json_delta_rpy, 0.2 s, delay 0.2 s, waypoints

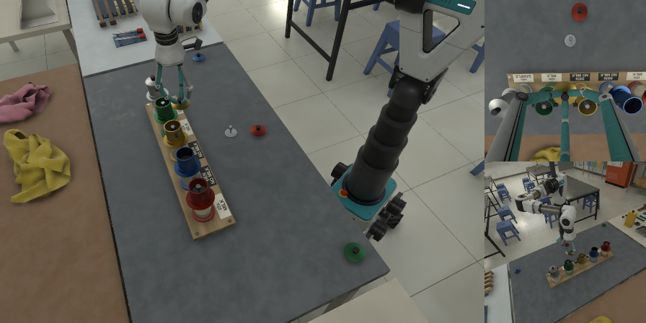R 576 -497 197, 0 0 -100, 81 59 0, 12, tips 0 -13 199, 10 6 199, -11 6 199. Base. Camera 998 184 860, -44 -44 -78, -69 73 -2

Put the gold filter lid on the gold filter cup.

{"arm": {"position": {"x": 67.5, "y": 36.4, "z": 4.0}, "rotation": {"roll": 0.0, "pitch": -0.2, "yaw": 0.7}, "grip": 0.00, "thumb": {"thumb_x": 0.0, "thumb_y": 5.9, "thumb_z": -2.2}, "index": {"index_x": -6.9, "index_y": -4.0, "index_z": -2.6}, "middle": {"middle_x": 6.6, "middle_y": -3.7, "middle_z": -2.2}}, "base": {"forward": -0.2, "left": -0.5, "turn_left": 0.0}}
